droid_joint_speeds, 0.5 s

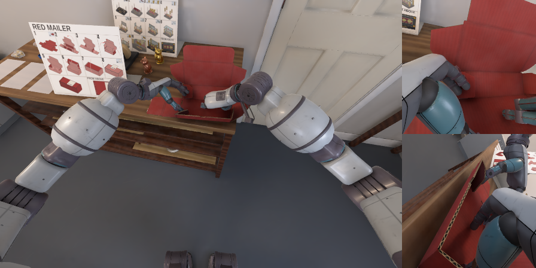R joints 64 37 -45 112 53 -60 -44, 711 -48 800, 48 -2 -87, 8 100 2, 46, tips 16 13 152, 20 103 154, 9 54 92. L joints 55 41 -32 106 64 -49 43, 731 101 826, -7 -72 -69, -100 9 1, 94, tips 21 -1 154, 29 -116 155, 6 -115 155. Torso joints 407. Base. Camera 213 2 1345, 54 2 -84, 3 -100 0

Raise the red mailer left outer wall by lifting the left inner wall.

[0.00, 0.00, 0.00, 0.00, 0.00, 0.00, 0.00, 0.60, 0.000, 0.000, 0.000, 0.000, 0.000, 0.000, 0.000, 0.000, 0.000, -0.01, 0.19, 0.16, -0.07, 0.41, -0.01, -0.26, 0.17, 0.000, 0.002, -0.002, 0.000, 0.000, 0.000, 0.000, 0.000, 0.000, 0.000, 0.000, 0.000, 0.000]
